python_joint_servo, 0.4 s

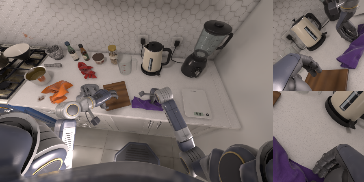R joints 17 10 -44 99 -3 -78 27, 445 -65 455, -13 6 -99, 99 4 -12, 14, tips 15 32 124, 21 61 125, 4 61 125, -12 60 121, -28 62 109. L joints -28 -24 42 131 48 -69 -38, 355 178 556, 22 -14 -96, -81 52 -26, 60, tips 15 -9 124, 24 -85 125, 7 -85 126, -10 -40 66, -22 -39 60. Torso joints 724. Base. Head 6 57. Camera 101 7 1095, 54 5 -84, 10 -100 0
right.servo_j([0.303, 0.173, -0.776, 1.736, -0.056, -1.363, 0.478])
right.gripper.move(0.014)
right.move_thumb(0.015, 0.032, 0.124)
right.move_index(0.021, 0.061, 0.125)
right.move_middle(0.004, 0.061, 0.125)
right.move_ring(-0.012, 0.060, 0.121)
right.move_little(-0.028, 0.062, 0.109)
left.servo_j([-0.485, -0.427, 0.726, 2.281, 0.846, -1.198, -0.660])
left.gripper.move(0.060)
left.move_thumb(0.015, -0.009, 0.124)
left.move_index(0.024, -0.085, 0.125)
left.move_middle(0.007, -0.085, 0.126)
left.move_ring(-0.010, -0.040, 0.066)
left.move_little(-0.022, -0.039, 0.060)
torso.move(0.724)
base.move(0.000, 0.000, 0.000)
head.move(0.098, 0.999)

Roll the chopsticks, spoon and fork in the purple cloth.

right.servo_j([0.302, 0.176, -0.771, 1.735, -0.036, -1.384, 0.476])
right.gripper.move(0.002)
right.move_thumb(0.015, 0.042, 0.122)
right.move_index(0.021, 0.055, 0.125)
right.move_middle(0.004, 0.056, 0.124)
right.move_ring(-0.012, 0.054, 0.121)
right.move_little(-0.028, 0.055, 0.109)
left.gripper.move(0.061)
left.move_index(0.024, -0.084, 0.125)
left.move_middle(0.007, -0.086, 0.126)
left.move_little(-0.021, -0.039, 0.059)
